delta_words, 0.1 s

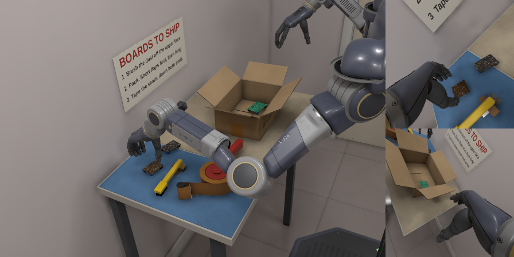R 351 572 1376, 0 100 0, -100 0 -9, 96, tips 15 -12 123, 21 106 124, 4 106 125, -13 107 122, -28 104 102. L -205 721 921, -1 100 1, 75 1 -66, 60, tips 15 -9 124, 21 -84 125, 4 -84 125, -12 -85 121, -28 -86 109. Base. Camera 788, -5 57 82, 100 9 0

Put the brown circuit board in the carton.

R right 0 L down 13 close 6t500498500i500502500m500502500r500502500l500502500 B500500500
